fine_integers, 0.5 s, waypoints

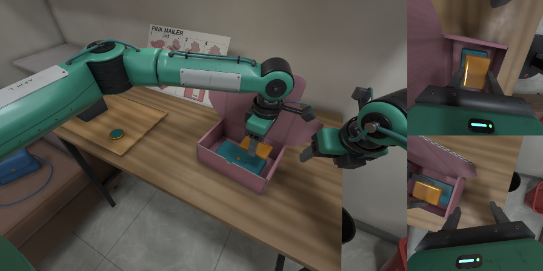R 628 -258 157, 33 17 -93, 45 -89 -1, 71. L 626 -102 117, 0 -1 -100, -100 6 0, 53. Base. Camera 228 -169 523, 61 38 -70, 53 -85 0
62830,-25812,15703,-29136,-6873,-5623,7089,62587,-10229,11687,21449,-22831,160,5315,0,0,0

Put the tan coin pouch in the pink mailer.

62845,-25907,15655,-29149,-6886,-5651,7089,62629,-10191,9288,21443,-22841,139,4773,-6,9,-3
